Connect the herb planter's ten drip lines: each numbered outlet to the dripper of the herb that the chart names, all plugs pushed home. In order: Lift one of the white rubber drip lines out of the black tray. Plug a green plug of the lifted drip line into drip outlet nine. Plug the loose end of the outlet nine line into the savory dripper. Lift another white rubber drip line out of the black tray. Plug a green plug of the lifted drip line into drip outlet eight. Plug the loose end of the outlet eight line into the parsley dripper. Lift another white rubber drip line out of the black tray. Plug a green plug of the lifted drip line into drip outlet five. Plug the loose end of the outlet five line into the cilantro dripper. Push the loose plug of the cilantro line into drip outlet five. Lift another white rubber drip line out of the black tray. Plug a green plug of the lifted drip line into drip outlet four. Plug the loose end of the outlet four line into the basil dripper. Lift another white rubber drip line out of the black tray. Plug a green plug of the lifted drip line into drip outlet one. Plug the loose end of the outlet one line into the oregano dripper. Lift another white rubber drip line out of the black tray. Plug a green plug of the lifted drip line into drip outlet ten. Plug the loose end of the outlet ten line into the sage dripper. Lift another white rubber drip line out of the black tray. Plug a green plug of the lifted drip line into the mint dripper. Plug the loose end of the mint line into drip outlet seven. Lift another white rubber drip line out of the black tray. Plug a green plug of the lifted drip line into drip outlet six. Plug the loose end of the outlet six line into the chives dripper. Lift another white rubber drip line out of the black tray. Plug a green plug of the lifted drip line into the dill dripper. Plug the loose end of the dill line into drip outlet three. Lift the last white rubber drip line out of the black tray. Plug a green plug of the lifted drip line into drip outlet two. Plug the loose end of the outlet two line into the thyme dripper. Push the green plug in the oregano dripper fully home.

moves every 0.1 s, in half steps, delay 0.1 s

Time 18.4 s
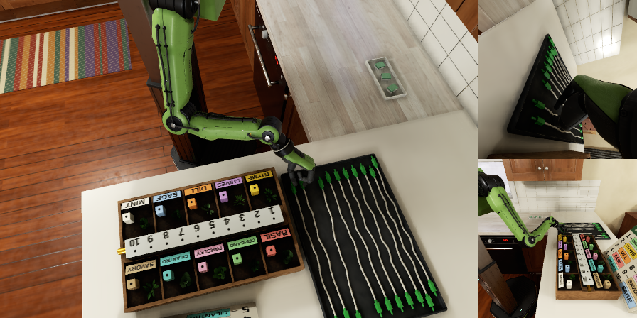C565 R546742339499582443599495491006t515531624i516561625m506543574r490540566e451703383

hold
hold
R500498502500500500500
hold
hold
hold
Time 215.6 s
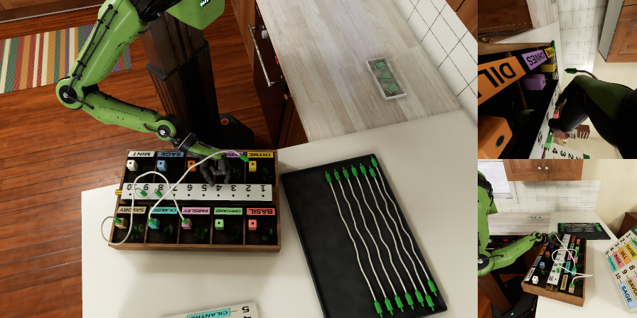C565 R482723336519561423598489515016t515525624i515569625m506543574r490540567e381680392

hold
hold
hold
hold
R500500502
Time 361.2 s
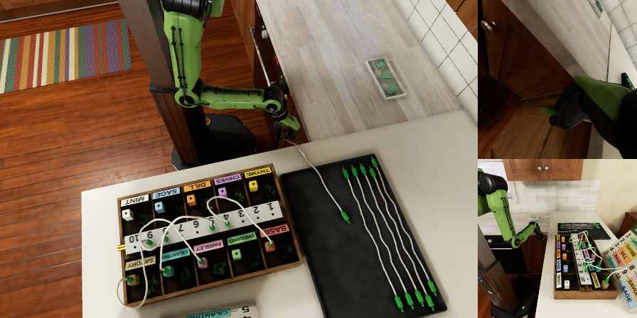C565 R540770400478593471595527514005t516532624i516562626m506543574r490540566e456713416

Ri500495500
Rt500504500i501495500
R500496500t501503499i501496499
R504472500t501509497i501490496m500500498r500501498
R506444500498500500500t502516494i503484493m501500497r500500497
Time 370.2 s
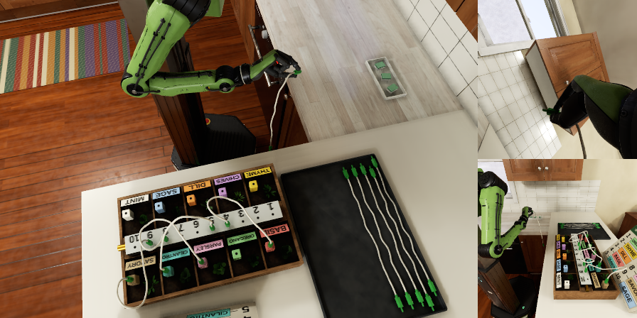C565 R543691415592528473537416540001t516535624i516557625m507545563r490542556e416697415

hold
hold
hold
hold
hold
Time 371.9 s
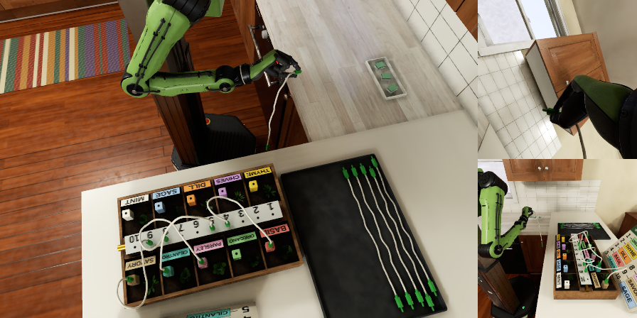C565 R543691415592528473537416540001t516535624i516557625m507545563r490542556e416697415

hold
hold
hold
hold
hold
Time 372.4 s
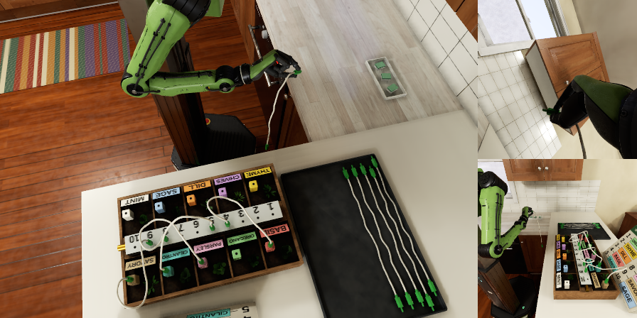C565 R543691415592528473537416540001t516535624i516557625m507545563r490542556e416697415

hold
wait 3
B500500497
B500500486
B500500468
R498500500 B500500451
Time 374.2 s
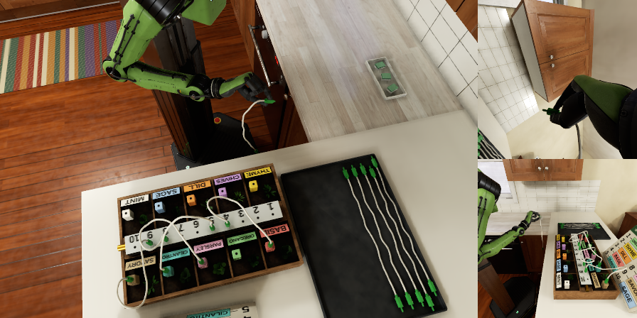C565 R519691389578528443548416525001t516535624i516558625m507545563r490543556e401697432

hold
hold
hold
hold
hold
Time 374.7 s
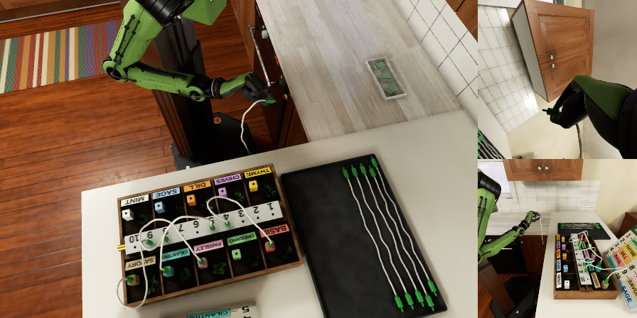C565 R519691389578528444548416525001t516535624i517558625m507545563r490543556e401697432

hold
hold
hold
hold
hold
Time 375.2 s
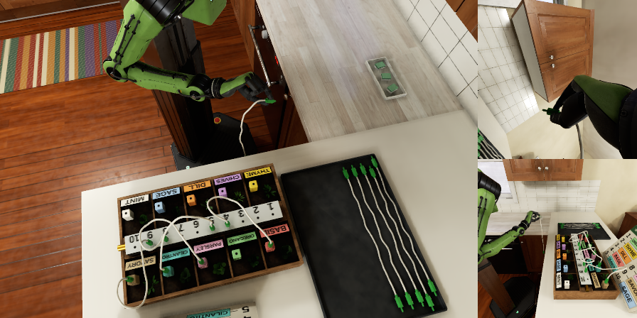C565 R519691389578528444548416525001t516535624i517558625m507545563r490543556e401697432

hold
hold
R508508494496498508500
R516518486494498518500
R521524478493496526500
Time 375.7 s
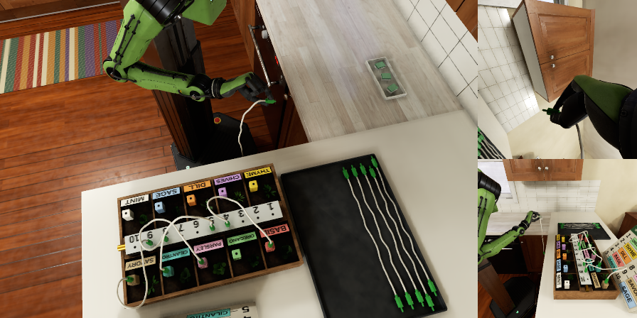C565 R520692388577530444551419527001t516535624i517558625m507545563r490543556e401698428

R523528471491496532500
R521532466489496534500
R517532460489498534500
R513530454491500536500
R511528446491504536500
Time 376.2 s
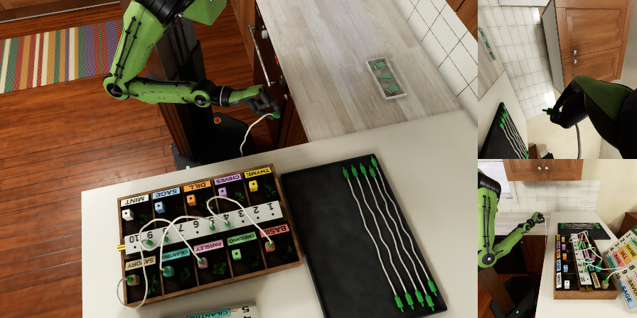C565 R525701379567546443571439535001t516536624i517558626m507545563r490543556e404698408

R509524436491508534500
R508520428493514532500
R508516420495520530500
R506514414495524528500
R506508412497528524500
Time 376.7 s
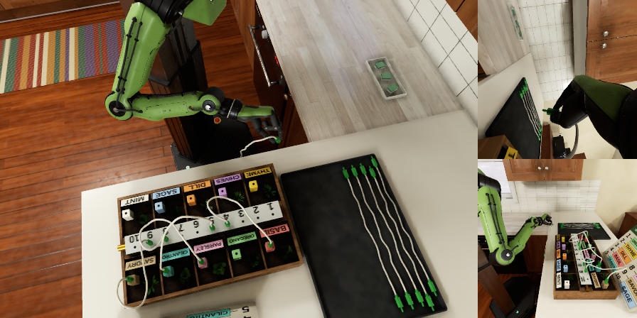C565 R526707360544560433590466528001t516536624i517558626m507545563r490543556e412697389

R506506412500530520500
R504502414502532518500
R502500416502532518500
R498498420502532518500
R496500420502532518500
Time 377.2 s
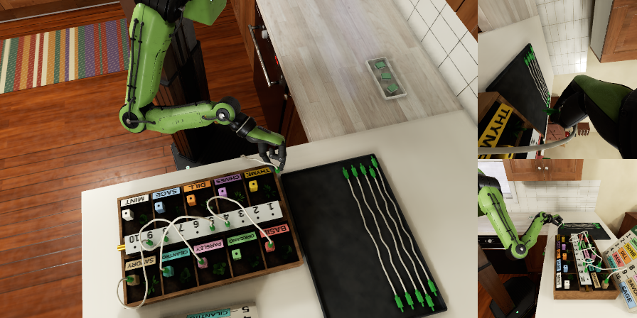C565 R525709336513566426598483502001t516536624i517558626m507545563r490543556e426698379

R494504418504530518500
R492512416504528518500
R494524426504522514500
R499532438504514508500
R499530458502508504500
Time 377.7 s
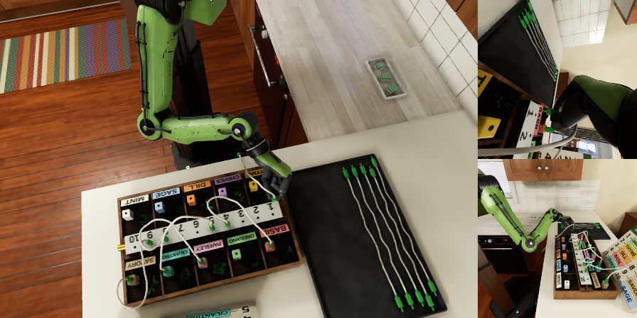C565 R522713316485569429597497477001t516536624i517558626m507545563r490543556e438698374

R499522474
R500512490t502518493i502482493
hold
hold
R500500500
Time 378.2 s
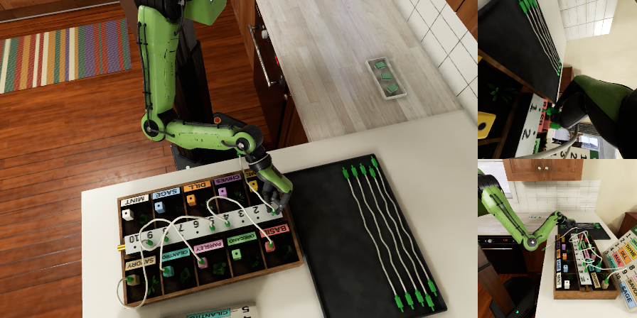C565 R522717311483569430597499475000t516536624i516558626m507545563r490543556e439698374

hold
hold
hold
hold
hold
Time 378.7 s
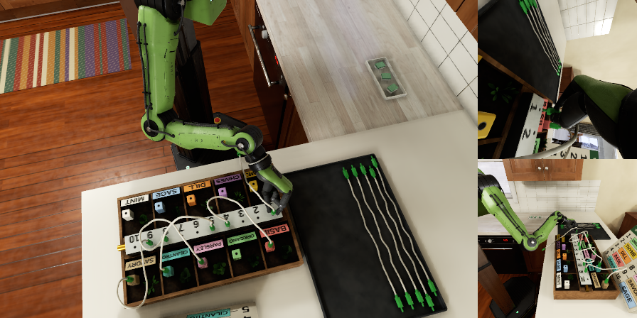C565 R522717311483569430597499475000t516536624i516558626m507545563r490543556e439697374

R500500500
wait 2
R500504500
R500508500
R500508500
R500506500500500500500t501517494
R500508502
R500508502
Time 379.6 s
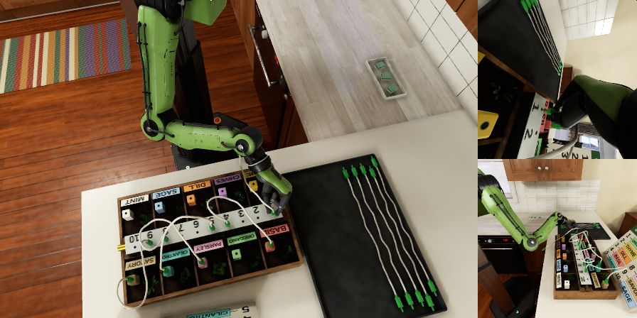C565 R522719311483570430597499475000t516536624i516558626m507545563r490543556e439698374

R502506504500498500500
R502506504
R502506504504502502500
R502506504506506500500
R502504502510512498500
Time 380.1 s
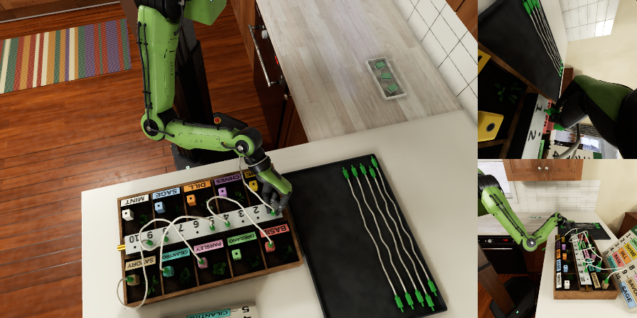C565 R522720312483571431597499475000t515536624i516558626m507545563r490543556e440698375

R500504500512516496500
hold
R500504500
R500504500502502500500
hold
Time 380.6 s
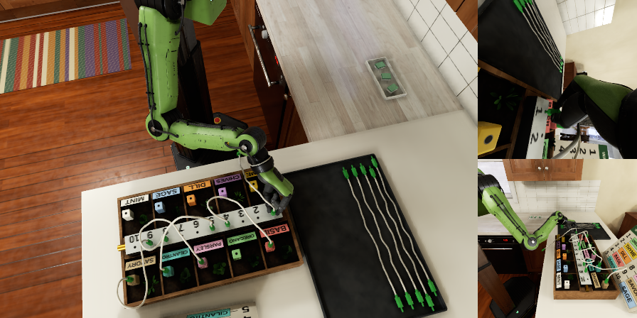C565 R522721312480575437595498468000t515536624i516558626m507545563r490543556e442699375

hold
hold
hold
R498506502t503524490i505474488
R496508502t504527487i506471485
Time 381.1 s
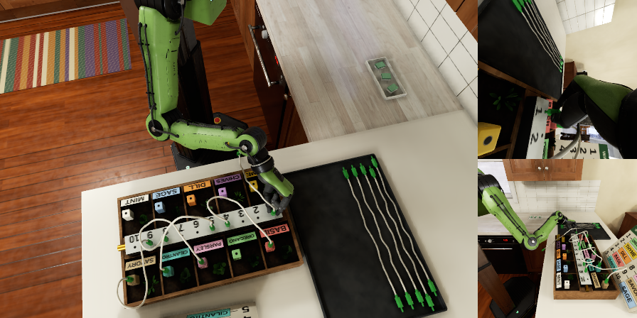C565 R522721312480575437594498467000t515536624i516558626m507545563r490543556e442699375

R496510502t504529487i506469485
R496514502t504528487
R496518500502500502500
R494518500i506469484
R494518500
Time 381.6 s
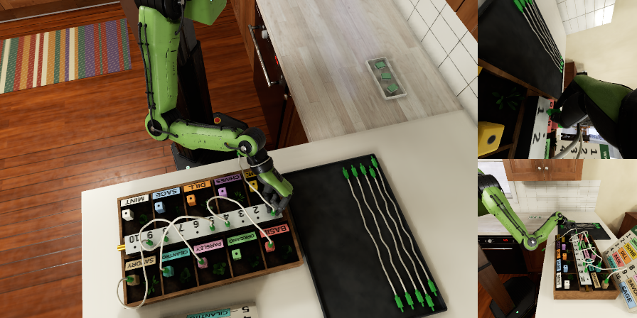C565 R522722312480575437595498468000t515537623i516559626m507545563r490543556e442699375

hold
hold
hold
hold
hold
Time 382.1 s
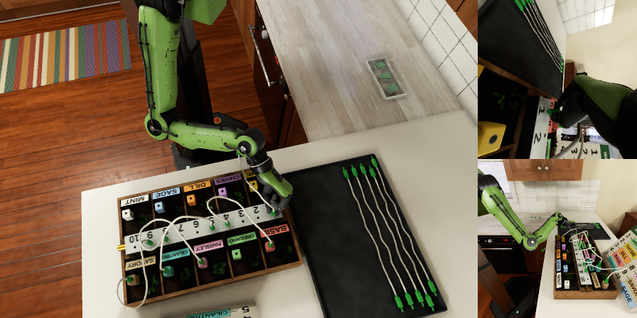C565 R522722312480575437595498468000t514537623i516559626m507545563r490543556e441699375

hold
R494514500
R494514502
R496518502
R494524502504500502500
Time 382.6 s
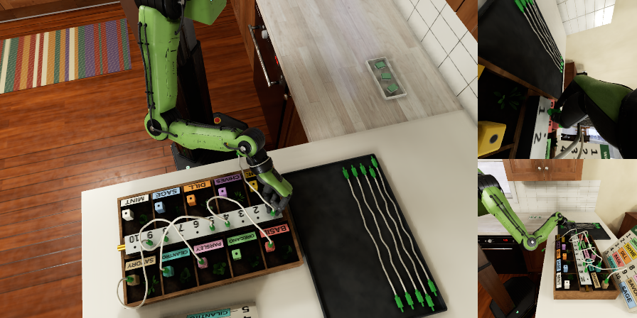C565 R522722312481575437595498468000t514537623i516559626m507545563r490543556e441699375

R494526500
R492528498t506526488
R492524498
hold
Rt505527488
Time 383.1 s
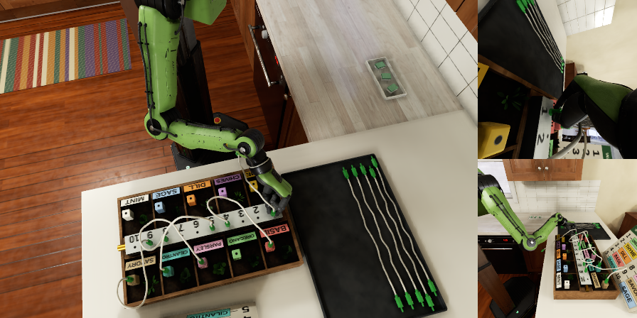C565 R522724312481575437595497469000t513538623i516559626m507545563r490543556e441699375

R494520500
R498508500
R500496500502502504500
R500496502
hold
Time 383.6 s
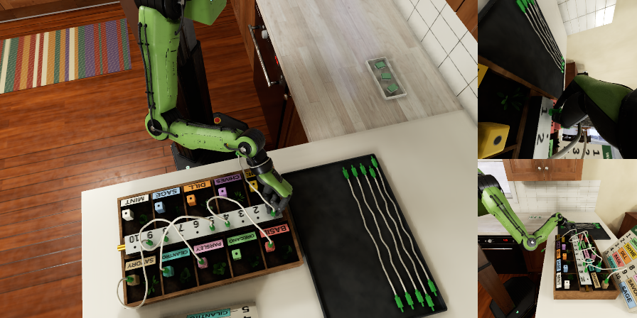C565 R522723312480575437595499468000t514537623i516559626m507545563r490543556e442699375

R498498504500500500500
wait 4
Rt502514495i502483494
Rt500499500i500499500
Rt500499500i500501500
Rt500497500i500502500
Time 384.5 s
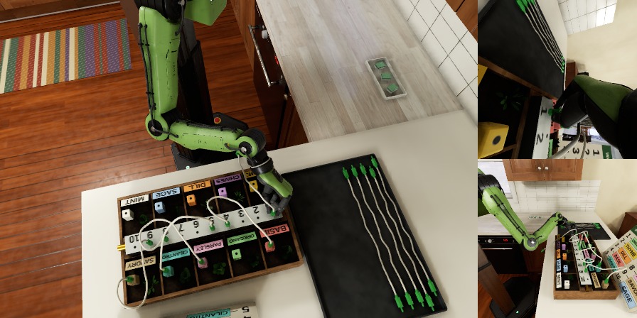C565 R522723312480575437595499468001t513536624i515561626m507545563r490543556e442699375

Rt500497500i500503499
R500498500t501492500i500506499m500500502r500499502
Rt501491501i500508499m500497504r500499505
Ri499505500m500499507r500499505
Rm500500506r500499505
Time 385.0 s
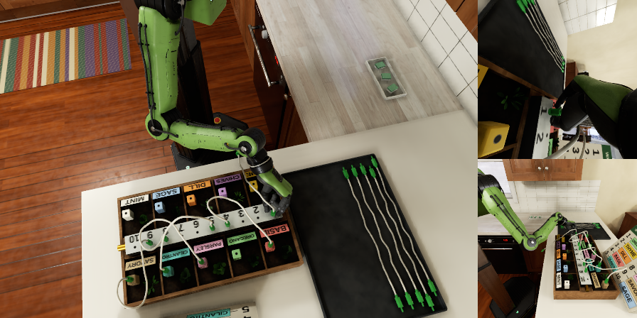C565 R522723313480575437595499468013t514528624i515568625m507543565r490542559e442699375

Ri500499500m500500506r500499505
Rm500500502r500499504
Rm500500502r500499503
R502490508t501500500m500500502
R506474522
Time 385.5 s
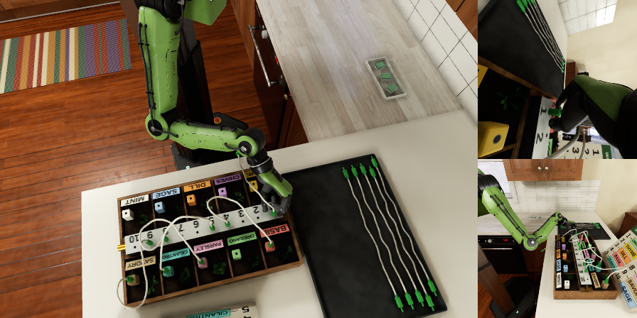C565 R522723313480575437595499468015t514525625i515569626m507543572r490541565e442699375

R503458542502500500500m499500502
R493448560502498500500m499501501
R476454575502498500500
R458466585504498500500
R448476591506498500500
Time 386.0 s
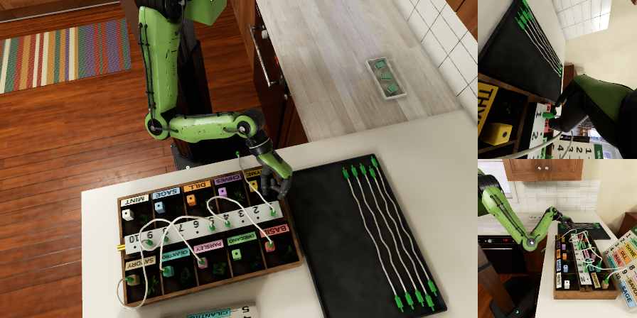C565 R520712327481576438595499469015t515525625i515569626m506543574r490540566e437700378

R448480591508496500500
R466492593512494498500
R498508596518492496500
R524524595524490493500
R536536591526490493500
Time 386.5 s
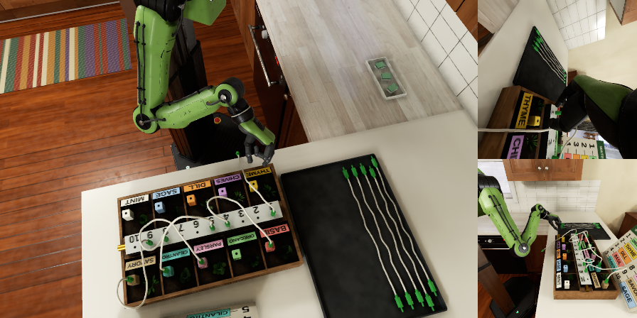C565 R513710352487583446597499475015t515525625i515569626m506543574r490540566e434706391

R522550582524490499500
R490566568520492506500
R463578555516494512500
R451582545514496516500
R451582541514498516500
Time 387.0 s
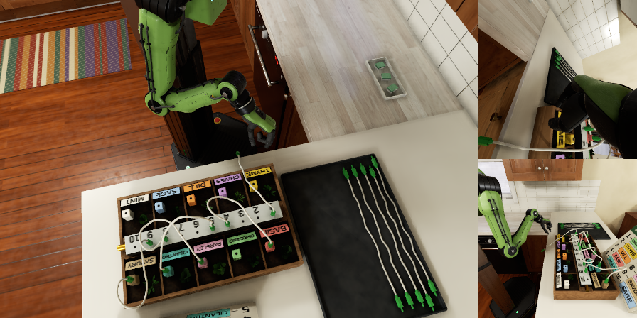C565 R512726370487591460598506481015t515525625i515569626m506543574r490540566e430711410

R453582547514498516500
R455578549514498516500
R457570547512498514500
R465560529508498512500
R476550505504500508500
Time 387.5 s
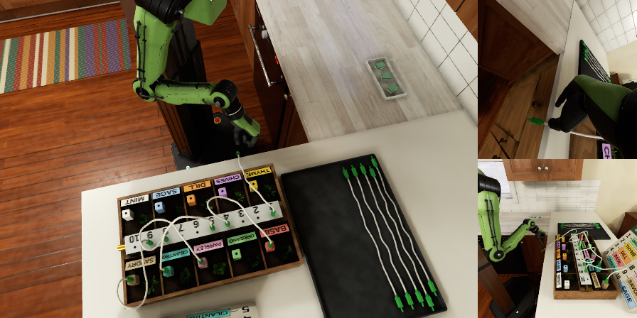C565 R499747382475592471596522485015t515525625i515569626m506543574r490540566e421708422

R488534492500502504500
R496516492
hold
hold
R500498502
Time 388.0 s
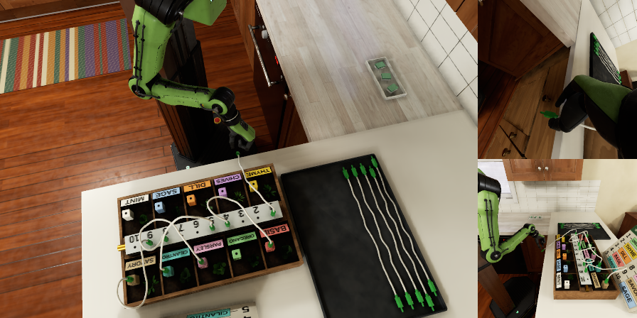C565 R497752381472592472596524485015t515525625i515569626m506543574r490540566e419708422

hold
hold
hold
R500508496496496498500t500503499i500497499
R500518492494494496500t500508498i500492498m500500499r500500499
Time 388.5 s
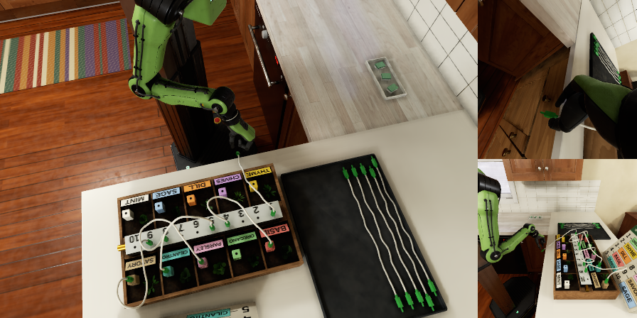C565 R497752381473592472596524485015t515526625i515569626m506543574r490540566e419708422

R498524490496494496500t500503500i500497500m500500501r500500501
R496522490496498498500t501507499i501493499m500500499r500500499
R496522490t501512497i502489497m500500497r500500497
R496518492t500496501i499503501m500500501r500500501
R496510496r500500502
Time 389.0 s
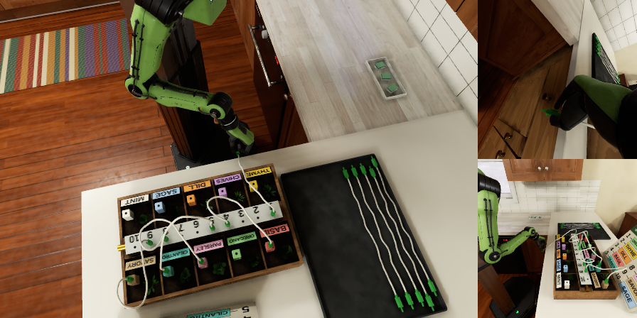C565 R496758379475591468597522487000t516537622i517557623m506543572r490541564e417707421

R498504500i498509502m500500502
Rm500500501
hold
hold
hold
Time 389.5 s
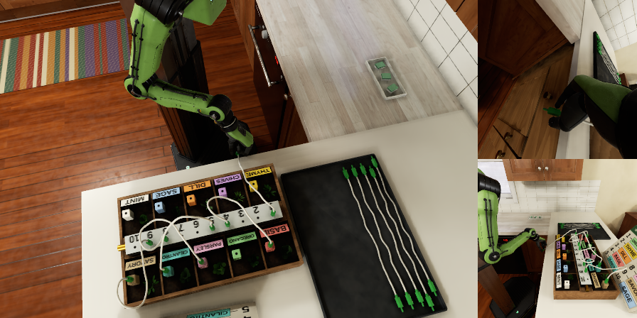C565 R496759378475591468597522487012t515527625i515566625m506543575r490541566e416707421

hold
hold
hold
Rt500507499i500496500
R502500498
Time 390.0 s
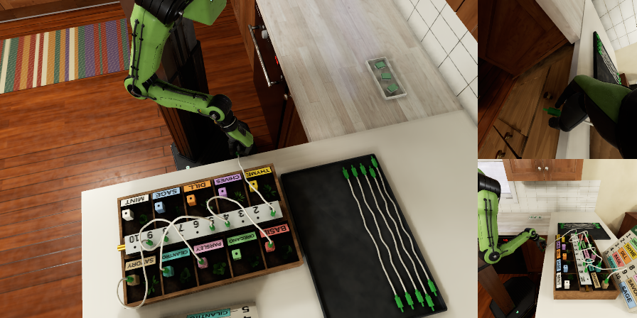C565 R496759378475591468597522487012t515527625i515566625m506543575r490541566e416707421

Rt500506500i500496500
Rt500504500i501495500
hold
Rt500504500i501495500
Rt500501500i500499500
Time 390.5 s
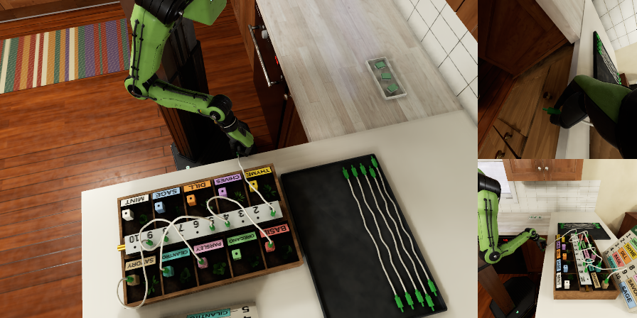C565 R496759378475591468597522487003t515534624i516560626m506543575r490541566e416707420

Rt500505498i500495498m500500498r500500498
R500494502t501510496i501490496m500500497r500500497
R500474510t501516494i502485494
R506450518500500496500t502518494i503484494m500500497r500500497
R524432515500502488500m500500497r500500497
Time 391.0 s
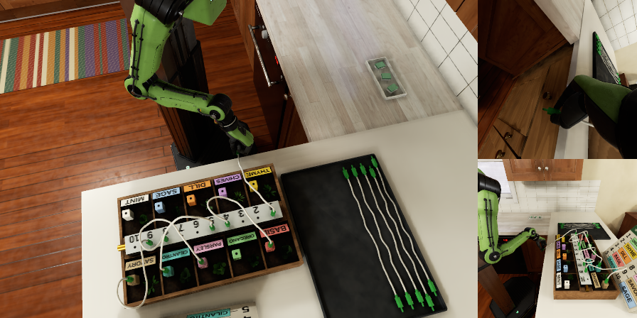C565 R496756379476592468597521487000t515535624i516558625m506543572r490541564e416707421

R546426507500504480500i503484494m500500497
R568432496499506476500m500500497r500500497
R582440492501508474500t502516494m500500497
R584442488503508478500
R580438484504508482500m500500497r500501497
